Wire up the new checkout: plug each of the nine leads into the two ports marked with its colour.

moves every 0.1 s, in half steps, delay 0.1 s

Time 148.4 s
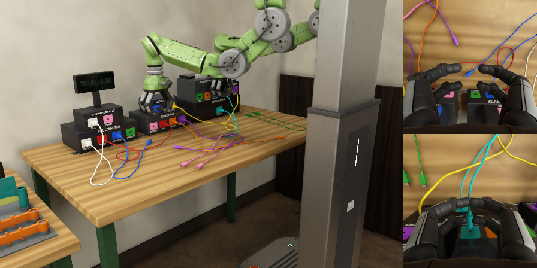C518 R524592672500600500425500434000t519495630i518505629m482510630r482489630e587524627 L456586573500600500425500434026t518521631i518479631m482479631r482521631e527536546

R497498505
R495496507
R494496509
R492496510
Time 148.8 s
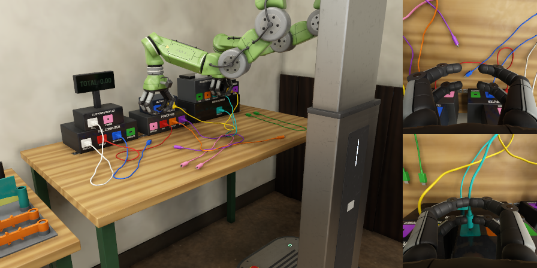C518 R523591673500600500425500434000t519495630i518505629m482510630r482489630e586524628 L456585573500600500425500434026t518521631i518479631m482479631r482521631e527536546

R492496510
R492496510
R490494512
R489494515
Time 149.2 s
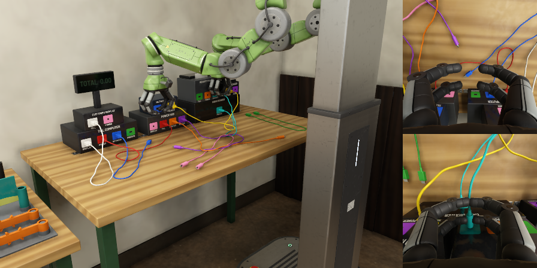C518 R522591674501600500425501434000t519495630i518505629m482510630r482489630e584523630 L456585573500600500425500434026t518521631i518479631m482479631r482521631e527536546

R489494516
R489494515
R487494517
R485492519
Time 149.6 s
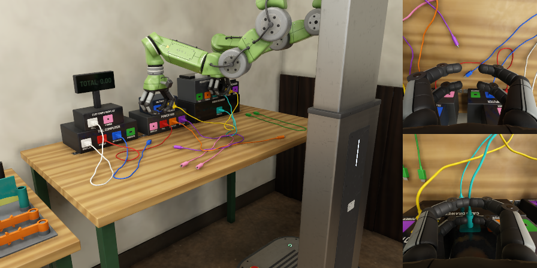C518 R521591675501600500425501434000t519495630i518505629m482510630r482489630e583522631 L457585572500600500425500434026t518521631i518479631m482479631r482521631e527536546

hold
R485494517
R492496510
R497498505
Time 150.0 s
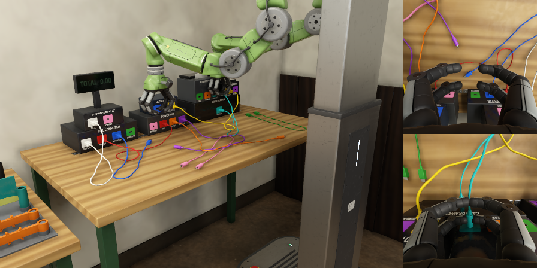C518 R521591675501600500425501434000t519495630i518505629m482510631r482489631e582522631 L457585572500600500425500434026t518521631i518479631m482479631r482521631e527536546

R498500502
hold
hold
hold
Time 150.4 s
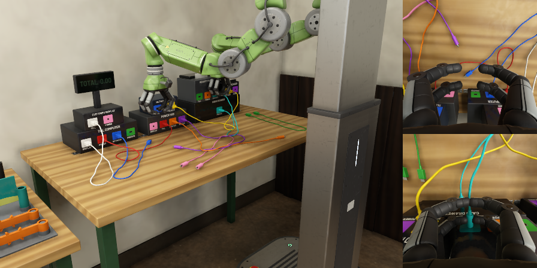C518 R521591675500600501425501434000t519495630i518505629m482510630r482489630e584522630 L456585573500600500425500434026t518521631i518479631m482479631r482521631e527536546

Rt499523477i500467467m500463464r500539464
Rt499510489i500482485m500477483r500524483
Rt500492498i500505498m500500497r500501497
Rt500486500i500515501m500510500r500491500
Rt500486501i500517502m500511500r500490500
